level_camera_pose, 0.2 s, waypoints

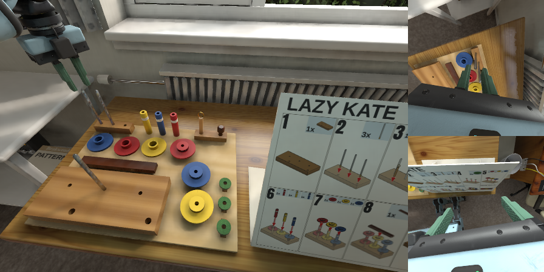R 409 67 99, 0 100 0, 100 0 5, 110. L -331 235 418, 1 100 0, 60 0 80, 24. Base. Head -3 46. Camera 410, 0 72 69, 100 0 0
R602517275500600500600500505110 L417559354501600500560500580024 B500500500 E500500

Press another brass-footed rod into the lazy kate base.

L417565354
